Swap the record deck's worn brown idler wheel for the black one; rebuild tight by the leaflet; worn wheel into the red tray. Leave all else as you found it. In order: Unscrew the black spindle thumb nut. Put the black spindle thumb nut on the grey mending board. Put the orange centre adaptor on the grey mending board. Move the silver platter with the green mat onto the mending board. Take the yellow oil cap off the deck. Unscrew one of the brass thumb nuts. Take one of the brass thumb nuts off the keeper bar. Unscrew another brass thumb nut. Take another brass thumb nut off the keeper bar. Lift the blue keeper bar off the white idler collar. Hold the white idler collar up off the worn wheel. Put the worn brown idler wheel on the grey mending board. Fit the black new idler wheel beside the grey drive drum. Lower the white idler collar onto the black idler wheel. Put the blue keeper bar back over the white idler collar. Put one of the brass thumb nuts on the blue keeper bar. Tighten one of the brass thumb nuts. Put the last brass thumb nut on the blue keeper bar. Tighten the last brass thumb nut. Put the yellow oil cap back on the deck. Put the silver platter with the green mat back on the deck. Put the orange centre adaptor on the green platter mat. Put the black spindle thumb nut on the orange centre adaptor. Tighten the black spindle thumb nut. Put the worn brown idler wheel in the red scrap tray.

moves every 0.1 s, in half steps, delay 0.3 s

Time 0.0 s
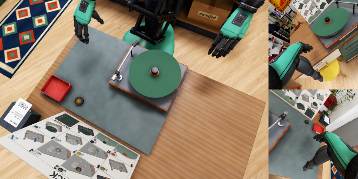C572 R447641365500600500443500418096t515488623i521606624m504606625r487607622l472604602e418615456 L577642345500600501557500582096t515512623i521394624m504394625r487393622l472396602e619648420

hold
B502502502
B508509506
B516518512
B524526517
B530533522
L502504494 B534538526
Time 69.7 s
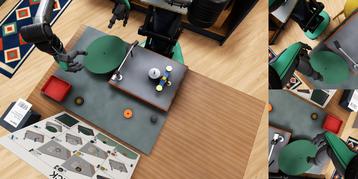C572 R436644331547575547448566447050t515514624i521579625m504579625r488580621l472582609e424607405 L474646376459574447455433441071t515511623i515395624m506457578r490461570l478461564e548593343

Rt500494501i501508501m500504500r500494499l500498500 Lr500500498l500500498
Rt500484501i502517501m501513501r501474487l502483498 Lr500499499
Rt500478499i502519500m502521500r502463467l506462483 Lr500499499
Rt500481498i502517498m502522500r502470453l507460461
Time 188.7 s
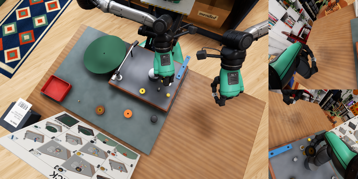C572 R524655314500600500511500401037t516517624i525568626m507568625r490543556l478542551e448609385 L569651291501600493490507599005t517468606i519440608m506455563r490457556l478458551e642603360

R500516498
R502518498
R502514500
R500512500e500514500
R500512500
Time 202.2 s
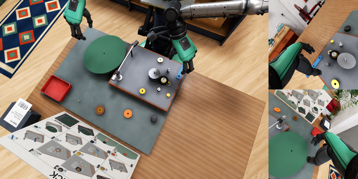C572 R441634360500600500452500412049t515515625i524579626m507579625r490540566l479539559e410606453 L540653329500600500437500577067t516495625i524414626m506413626r490460566l479461559e606584340

L541504531502466498500t500489500i500505500m500506500e510498506
L537512531502470498500t500490500i500505500m500505500e516508499
L533522529502476500500t500501500m500502500e510512500
L523528523500486500500t501488498i499510498m500509497r500500499l500500499
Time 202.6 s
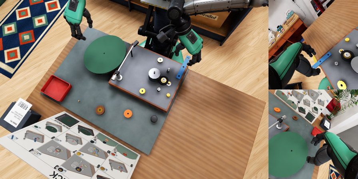C572 R441634360500600500452500412049t515515625i524579626m507579625r490540566l479539559e410606454 L548653335500600500419500559044t515486625i524427626m506427626r490460566l479461559e608580342

L515528516500494500500t500498500i500501500m500501500r499500500l500500501
L506518508t500495500l500500501
Lr500500501
hold
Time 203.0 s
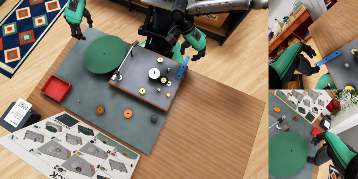C572 R441635360500600500452500412049t515515625i524579626m507579625r490540566l479539559e410606454 L553658340499600500413500549028t516477624i523434625m506434624r490460565l479461559e610583341

hold
L500516500500500498500t500499500i500501500l500500499
L502532500
L504542498
L504538498500502500500
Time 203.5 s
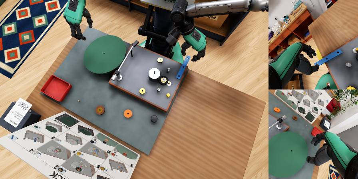C572 R441635360500600500452500412049t515515625i524579626m507579625r490540566l479539559e410606454 L553659341500600500413500549032t515477624i524430626m506430626r490460566l479461560e609583341

L502530500
L500524502
L500518500
L500516500
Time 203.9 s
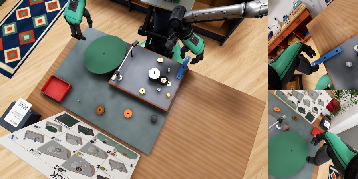C572 R441635360500600500452500412049t515515625i524579626m507579625r490540566l479539559e410606454 L554668340500600500413500550030t515476624i524431626m506430626r490460566l478461559e607587339

hold
hold
L500500500
hold
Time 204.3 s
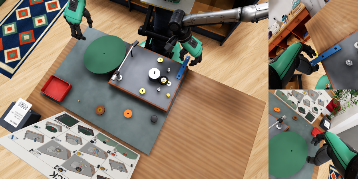C572 R441635360500600500452500412049t515515625i524579626m507579625r490540566l479539559e410606454 L554671341500600500413500550030t515476624i524431626m506430626r490460566l478461559e606588338

Lt500497500i500504500m500503500
Lt500495500i500506500m500506500
Li500506500
Lt500495500i500507500m500506500
Lt499496500i500507500m500506500
Lt499498500i500502500m500506500
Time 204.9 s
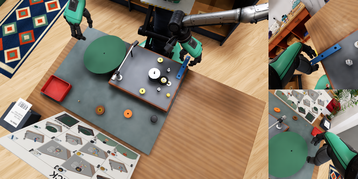C572 R441635360500600500452500412049t515515625i524579626m507579625r490540566l479539559e410606454 L554672341500600500413500550023t515473624i524435626m506434626r490460566l478461559e606588338

Lt500496499i500504499m500502499
Lt501489497i499506498m500503498r500500498l501500499
Lt502482494i499509497m500506496r500500497l501500497
Lt502481494i498510496m500508496r500500497
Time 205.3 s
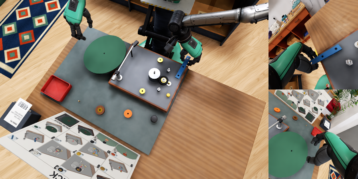C572 R441635360500600500452500412049t515515625i524579626m507579625r490540566l479539559e410606454 L554672341500600500413500550017t515472625i524440626m506439626r490460566l478461559e606588338

L500498500t502481494i498511496m500509496r500500497l501500497
L500492500496498502500r500500497
L502486502494498506500t501490496r500500497l500500498
L502482502494498506500t500495499r500500497l500500498
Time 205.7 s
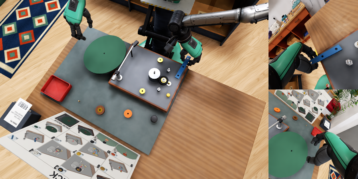C572 R441635360500600500452500412049t515515625i524579626m507579625r490540566l479539559e410606454 L554672341500600500413500550014t515469624i524441626m506439625r490460563l479461557e606588338

L502480502494498506500t499512504i501495502m500499503r500500505l500500505
L500470502
L496456500m500501503e512478512
L486450490498500500500m500504501e500472510
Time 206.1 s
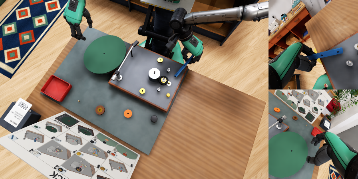C572 R441635360500600500452500412049t515515625i524579626m507579625r490540566l479539559e410606454 L554669341497600497413499549000t516456621i523447624m506447622r490460560l479461554e609587339

L473452481t500493499i499503499m500502499
L457468473498500502500t500497500i500502500m500502499
L449486468496500502500t500499500i500505500
L445498464496500502500m500500501
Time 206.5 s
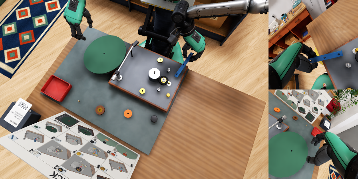C572 R441635360500600500452500412049t515515625i524579626m507579625r490540566l479539559e410606454 L553662340495600495413499549008t515468624i524443625m506447626r490460566l479461560e610584341

L443500464496502502500t500498500i500503500m500501500
L443500464496500504500t501490498i499502499m500503498r500500499l500500499
L445500464496500504500t502483495i498504498m499507496r500500497l500500497
L453500469496500502500t502481493i498506496m499508495
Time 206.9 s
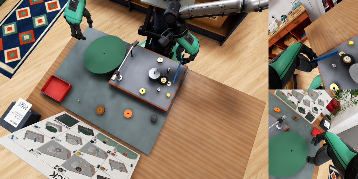C572 R441635360500600500452500412049t515515625i524579626m507579625r490540566l479539559e410606453 L542658332494600493413499549004t515467625i524447626m506448626r490460566l479461560e599582339

L463500477496502502500t501483494i498509496m499507497r500500497l501500497
L480500487t501484494i498510496m500509496r500500497l501499498
L492498494r500500497l501499498
Lr500500497l500500498
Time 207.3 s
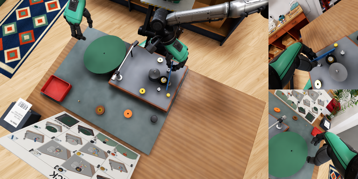C572 R441635360500600500452500412049t515515625i524579626m507579625r490540566l479539559e410606453 L532658326493599491413499549000t516463624i523446625m506449625r490460564l479461557e592582337

hold
Lt500484494r500499497l500500498
L502496500
L506490498
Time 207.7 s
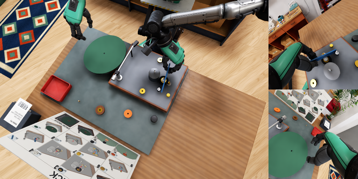C572 R441634360500600500452500412049t515515625i524579626m507579625r490540566l479539559e410606453 L529658324492599490413498549000t516463624i523446625m508449625r491460560l479460554e590582337

L508486498498500502500i498509497r499499499l500499498
L510484496494500502500
L512486494488502506500e518486509
L514488492482502511500m497509495r500499499l500499499
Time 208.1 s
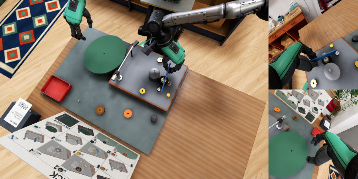C572 R441635360500600500452500412049t515515625i524579626m507579625r490540566l479539559e410606454 L529657324492599490413498549000t516463624i523447625m508449625r491459558l479460553e591582337

L514490492480502513500
L512490492480504511500
L512492492480504511500
L512492492480504513500
